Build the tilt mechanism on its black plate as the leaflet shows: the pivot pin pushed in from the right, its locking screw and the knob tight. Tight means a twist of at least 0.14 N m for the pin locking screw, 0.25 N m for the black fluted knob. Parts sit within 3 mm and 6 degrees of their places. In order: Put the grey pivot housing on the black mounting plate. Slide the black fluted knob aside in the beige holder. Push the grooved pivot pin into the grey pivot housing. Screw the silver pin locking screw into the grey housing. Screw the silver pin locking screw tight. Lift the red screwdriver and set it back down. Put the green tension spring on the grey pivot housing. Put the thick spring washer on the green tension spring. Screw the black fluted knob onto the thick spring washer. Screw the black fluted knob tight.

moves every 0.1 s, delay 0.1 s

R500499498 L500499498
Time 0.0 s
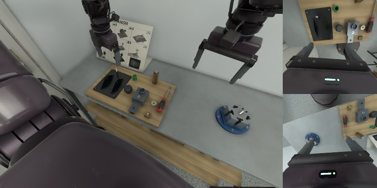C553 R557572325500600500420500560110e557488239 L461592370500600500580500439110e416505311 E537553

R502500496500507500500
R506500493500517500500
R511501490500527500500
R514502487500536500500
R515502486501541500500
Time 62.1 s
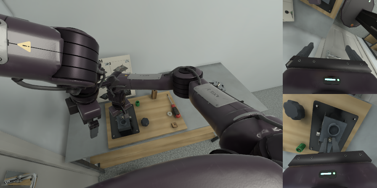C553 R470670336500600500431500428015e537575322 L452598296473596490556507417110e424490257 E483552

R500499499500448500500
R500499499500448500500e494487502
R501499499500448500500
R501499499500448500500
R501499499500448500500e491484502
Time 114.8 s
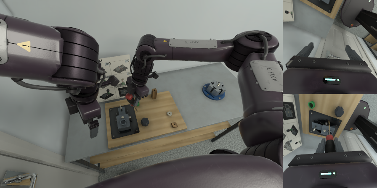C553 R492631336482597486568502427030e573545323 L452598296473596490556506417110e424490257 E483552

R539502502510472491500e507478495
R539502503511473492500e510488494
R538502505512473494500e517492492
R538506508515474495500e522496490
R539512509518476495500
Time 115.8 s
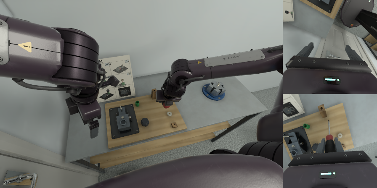C553 R533645348497590543600501506030e604550305 L452599296473596490556506417110e423490257 E483552

R519519511517496502500e530522467
R515517510515497502500e521518472
R515516510515497502500e515516477
R516516510515497503500e508513486
R516516510515496503500e502515494
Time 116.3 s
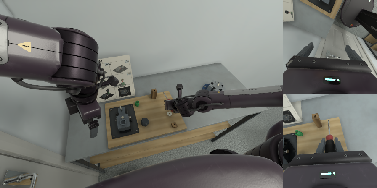C553 R543656354491574567599500514030e614559292 L452598296473596490556507417110e423490257 E483552

R516517511516496502500e496521501
R516523511516496503500e490526507
R515527509514496503500e486531509
R510528506510497502500e486530507
R505527502506499502500e487528504
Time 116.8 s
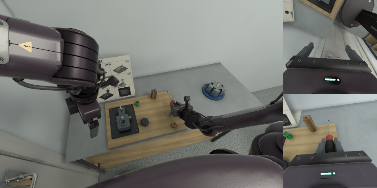C553 R552669360483554583598499521030e609573294 L452599296473596490556507417110e423490257 E483552

R502524500e489524502
R501521499
R500514499
R499508499
R499503499
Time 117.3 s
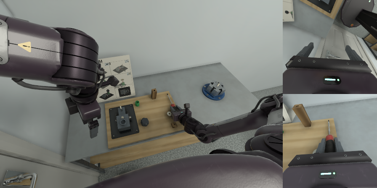C553 R553680360482550584598500521030e605581295 L452598296473596490556507417110e423490257 E483552

hold
hold
R499503499500499499514
hold
hold
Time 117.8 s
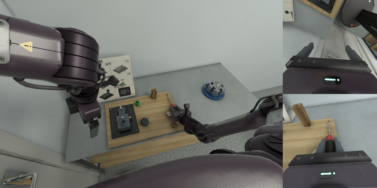C553 R553680361482550585598500521030e605581296 L452599296473596490556507417110e423490258 E483552

hold
hold
hold
R499493497
R500479498
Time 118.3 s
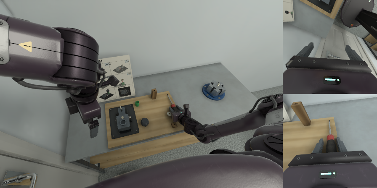C553 R553681360481551584598500522044e605581295 L452599296473596489556506417110e423490257 E483552

R498464499499499500500
R492453500497496499500
R482451501494491498503
R470460502489484497500
R461471502485479495500
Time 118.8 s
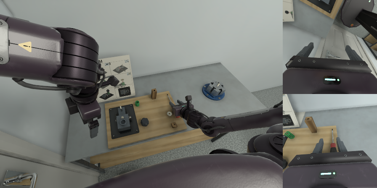C553 R548660361475557578595499531044e616564287 L452598296473596490556507417110e423490257 E483552

R456483502482476491500
R453493502481473488500
R451498502481470486500e469498546
R449501502482469483500
R450502503484469480500
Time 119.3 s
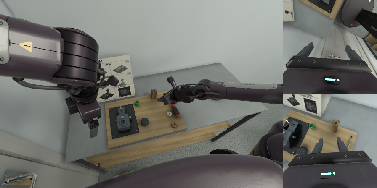C553 R523654362460583538568499573047e604561304 L452598296473596490556507417110e423490257 E483552

R451504502486469478500
R454506503490470478500
R457510503493472479500
R464515503495476480500
R471521503497480484500
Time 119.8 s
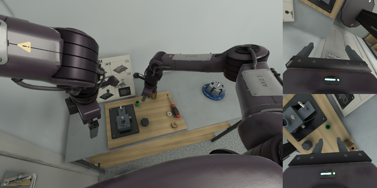C553 R499659364486599503518500598047e560559326 L452598296473596490556507417110e424490256 E483552

R480524502499486489500
R491522500501493495500
R498516500
R501509499
R501503499500500500500
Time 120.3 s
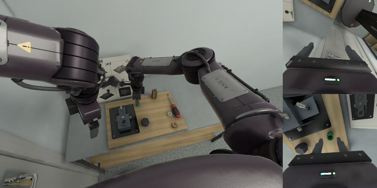C553 R492670365500600500501500600047e543565325 L452598295473596490556507417110e424490257 E483552

hold
hold
hold
hold
hold
